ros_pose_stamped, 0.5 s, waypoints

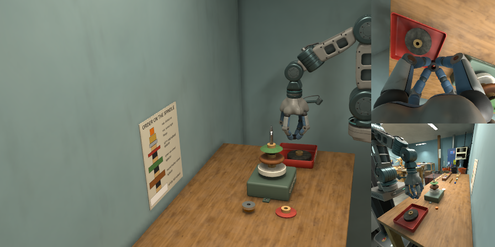R 472 -49 138, 1 0 -100, 42 91 0, 22, tips 0 -20 157, 21 0 157, 0 21 158, -20 0 157. Base. Camera 217 1485 724, 41 -86 -32, -91 -41 -8
pose: {position: {x: 0.4720, y: -0.0493, z: 0.1380}, orientation: {x: 0.214, y: 0.977, z: -0.001, w: 0.005}}
gripper: {position: 0.0221}
thumb: {thumb_x: 0.0000, thumb_y: -0.0200, thumb_z: 0.1574}
index: {index_x: 0.0209, index_y: 0.0000, index_z: 0.1568}
middle: {middle_x: 0.0000, middle_y: 0.0212, middle_z: 0.1576}
ring: {ring_x: -0.0204, ring_y: 0.0000, ring_z: 0.1574}
base: {forward: 0.0000, left: 0.0000, turn_left: 0.000}

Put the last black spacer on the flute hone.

pose: {position: {x: 0.4885, y: 0.0388, z: 0.2195}, orientation: {x: 0.214, y: 0.977, z: 0.000, w: 0.003}}
gripper: {position: 0.0071}
thumb: {thumb_x: 0.0000, thumb_y: -0.0081, thumb_z: 0.1520}
index: {index_x: 0.0040, index_y: 0.0000, index_z: 0.1488}
middle: {middle_x: 0.0000, middle_y: 0.0022, middle_z: 0.1476}
ring: {ring_x: -0.0015, ring_y: 0.0000, ring_z: 0.1475}
